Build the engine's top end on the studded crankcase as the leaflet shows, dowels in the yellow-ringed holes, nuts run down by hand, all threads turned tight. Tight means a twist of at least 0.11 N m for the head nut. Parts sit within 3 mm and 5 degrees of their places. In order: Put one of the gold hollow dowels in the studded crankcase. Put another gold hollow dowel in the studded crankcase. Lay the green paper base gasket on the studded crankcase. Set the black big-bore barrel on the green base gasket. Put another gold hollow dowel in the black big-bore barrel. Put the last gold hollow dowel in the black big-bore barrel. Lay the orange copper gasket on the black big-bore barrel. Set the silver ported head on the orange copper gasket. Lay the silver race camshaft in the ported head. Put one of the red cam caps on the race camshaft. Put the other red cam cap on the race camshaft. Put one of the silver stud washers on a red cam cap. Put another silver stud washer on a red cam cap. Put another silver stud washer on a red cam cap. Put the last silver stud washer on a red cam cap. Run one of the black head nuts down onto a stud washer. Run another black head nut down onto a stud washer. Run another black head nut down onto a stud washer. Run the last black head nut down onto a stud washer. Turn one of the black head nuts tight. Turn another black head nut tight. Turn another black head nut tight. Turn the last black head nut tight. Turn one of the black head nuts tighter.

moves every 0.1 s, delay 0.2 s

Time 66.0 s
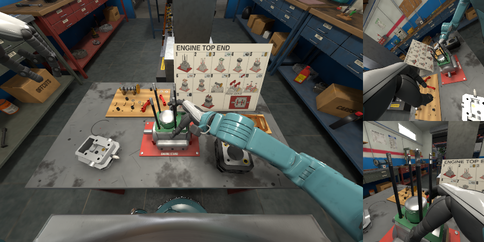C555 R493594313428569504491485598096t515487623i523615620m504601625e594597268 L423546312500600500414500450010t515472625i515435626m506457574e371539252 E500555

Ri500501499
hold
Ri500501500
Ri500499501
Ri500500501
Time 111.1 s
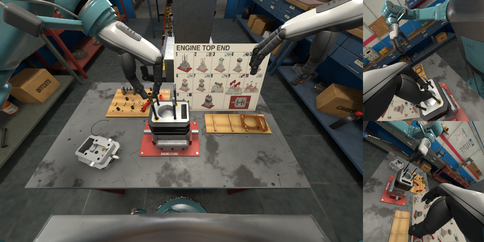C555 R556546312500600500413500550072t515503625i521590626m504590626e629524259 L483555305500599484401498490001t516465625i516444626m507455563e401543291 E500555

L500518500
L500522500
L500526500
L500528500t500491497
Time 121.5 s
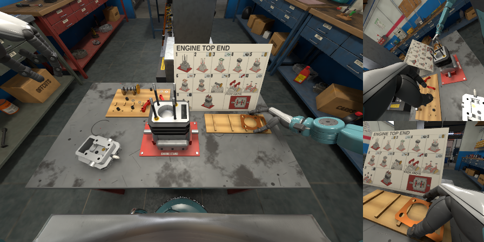C555 R588623331436577510505492600084t516500625i521602625m504597625e636551244 L424547312500600500413500450010t515471624i515435625m506457574e371540254 E500555

Rt500509500
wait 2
Rt500508501
R500499500
R500496500
R500493500
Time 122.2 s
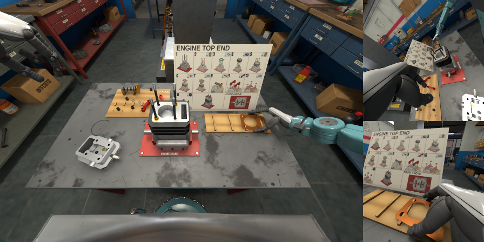C555 R588623331436577510505492600084t517501625i521602625m504597625e636551244 L424547312500600500413500450010t515471624i515435625m506457574e371540254 E500555

R499489499e501498496
R496485499
R488482497
R480479497500499500500
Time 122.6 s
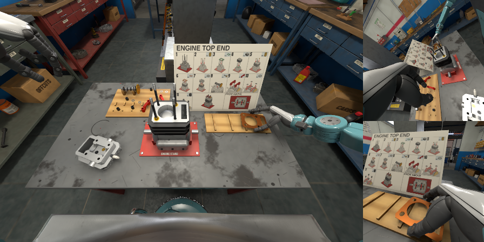C555 R587619331436577510505492600083t517502625i521603625m504597625e636549242 L424547312500600500413500450010t515471624i515435625m506457574e371540254 E500555

R476478496
R476478496500499501500
R476479495500499501500
R476479495499499500500
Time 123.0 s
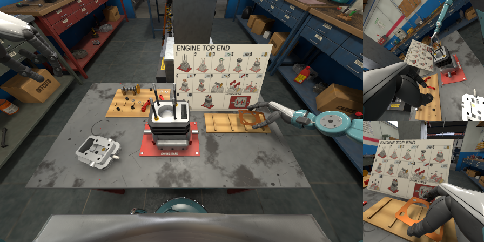C555 R580611329437577509504492600083t517502625i521603625m504597625e637546242 L424547312500600500413500450010t515471624i515435625m506457574e371540254 E500555

R476479495499499500500
R476479495500499500500
R476479496
R475478496500499501500
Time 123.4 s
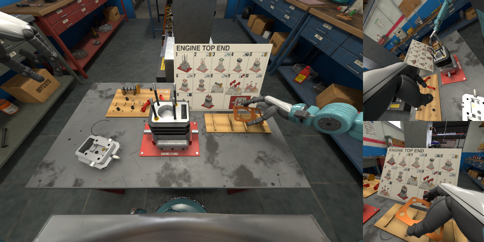C555 R570602327436577508503492600083t517502625i521603625m504597625e637545241 L424547312500600500413500450010t515471624i515435625m506457574e371540254 E500555

R473477495500498501500
R471475494500498500500
R466470493500498500500
R461466493500498500500
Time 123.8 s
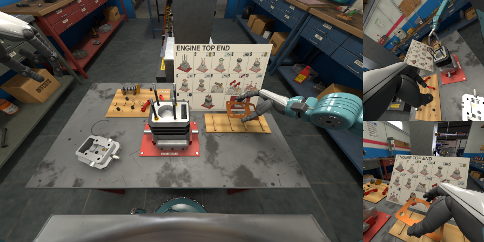C555 R557591325436576507501492600083t517502625i521603625m504597625e636544245 L424547312500600500413500450010t515471624i515435625m506457574e371540254 E500555

R460464492500498500500
R460464492500498500500
R459464492e486486535
R459464492500498501500
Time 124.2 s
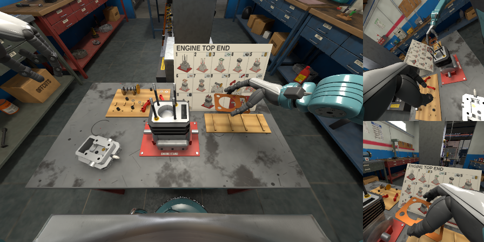C555 R541576321436577505498492600083t517502625i521603625m504597625e633541256 L424547312500600500413500450010t515471624i515435625m506457574e371540254 E500555

R459464492
R459465492500498500500
R457468492500497500500
R455475492e465477536
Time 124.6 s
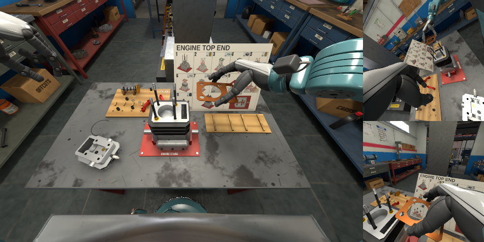C555 R525563318435576504496492600083t517502625i521603625m504597625e627536268 L424546312500600500413500450010t515471624i515435625m506457574e371540254 E500555

R453488491500498500500e460480535
R453501491500498500500
R461508492501498501500
R472509494
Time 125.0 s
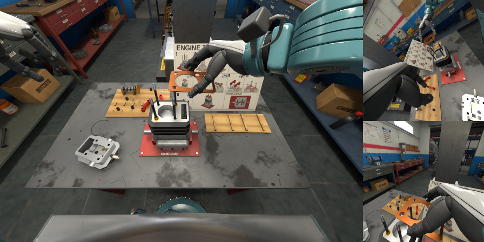C555 R506553314436577501493493599083t517502625i521603625m504597625e612526284 L424546312500600500413500450010t515471624i515435625m506457574e371540254 E500555

R486505497500499500500
R496502499
hold
hold
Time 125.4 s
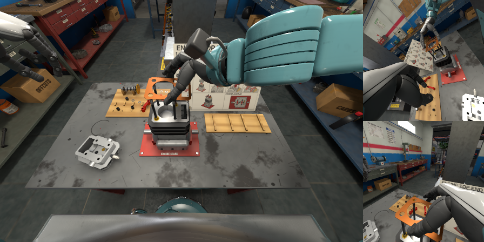C555 R493556312436576500491492599083t517502625i521603625m504597625e600527293 L424546312500600500413500450010t515471624i515435625m506457574e371540254 E500555

hold
hold
hold
Ri500502499
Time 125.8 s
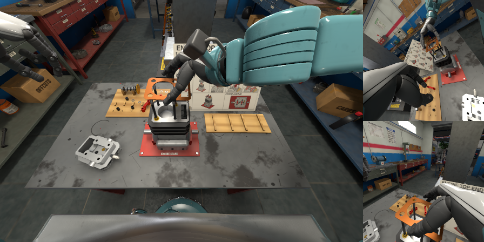C555 R493556312436576500491492599083t517502625i521603625m504597625e600527293 L424546312500600500413500450010t515471624i515435625m506457574e371540254 E500555

hold
hold
Ri500503499
Ri500503499
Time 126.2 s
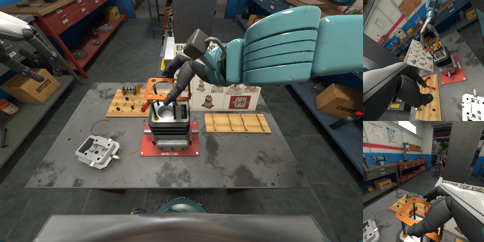C555 R493556312436576500491492599083t517502625i521601626m504597625e600527293 L424546312500600500413500450010t515471624i515435625m506457574e371540254 E500555

hold
hold
hold
hold
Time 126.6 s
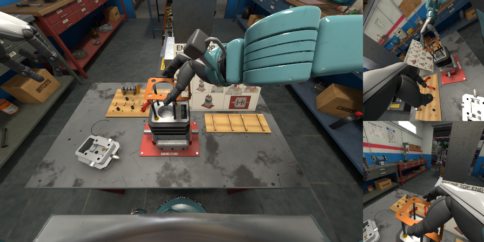C555 R493556312436576500491492599083t517502625i521601626m504597625e600527293 L424546312500600500413500450010t515471624i515435625m506457574e371540254 E500555

R499502500500500498500
R499505499501499496500
R499510499
R499516499500499499500
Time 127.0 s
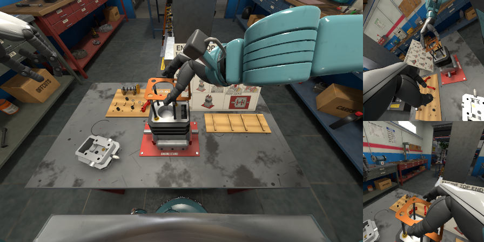C555 R493556312437578500490492599083t517502625i521601626m504597625e599526293 L424546312500600500413500450010t515471624i515435625m506457574e371540254 E500555

R500525500e499512502
R500531500
R500530499
R500525500
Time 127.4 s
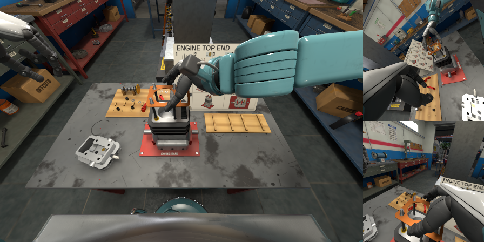C555 R493565312439579500489492599083t517502625i521601626m504597625e598532294 L424547312500600500413500450010t515471624i515435625m506457574e371540254 E500555

R501522498i499502499
R501518496i498502499
R498508496i500502499
Ri501502499
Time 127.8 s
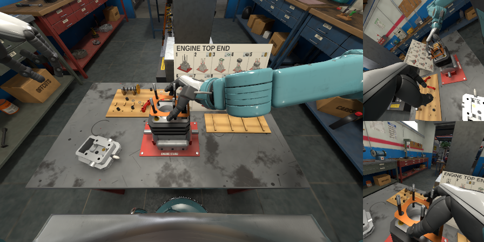C555 R493575312438579499489492599086t518501625i521606624m504596625e598538294 L424547312500600500413500450010t515471624i515435625m506457574e371540254 E500555

Ri502502499
Ri503502499
hold
hold
Ri500502499
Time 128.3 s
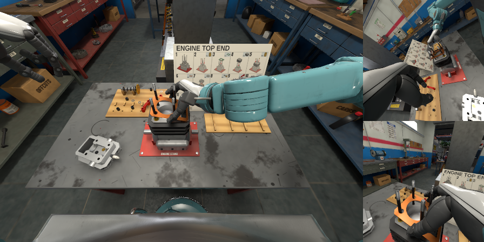C555 R493576312438578500490492599087t518501625i522609623m504597625e599539295 L424547312500600500413500450010t515471624i515435625m506457574e371540254 E500555

hold
hold
R498501497i501502499
Ri502502499
Ri503502499
Ri503502499
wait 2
Ri501502499
hold
Ri503502499
hold
Ri503502499
Ri503502499
hold
Ri501502499
hold
